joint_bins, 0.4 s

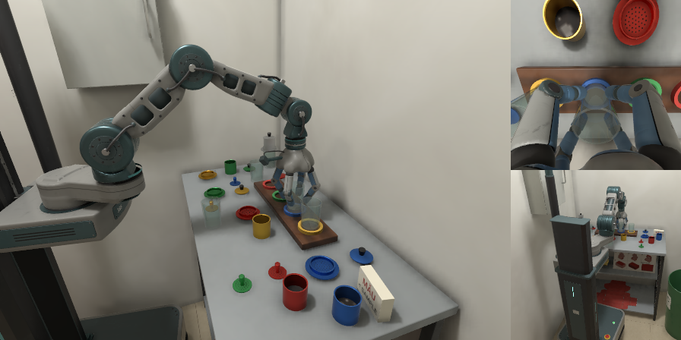R joints 22 -27 44 79 0 57 -49, 686 -27 79, 2 0 -100, 59 81 1, 47, tips 0 -33 157, 33 0 157, 0 33 157, -34 0 158. Torso joints 587. Camera 453 -749 486, 14 91 -39, 99 -17 -3

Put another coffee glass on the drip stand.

128 128 132 128 128 124 128 52 128 128 128 128 128 128 128 128 128 128 128 128 128
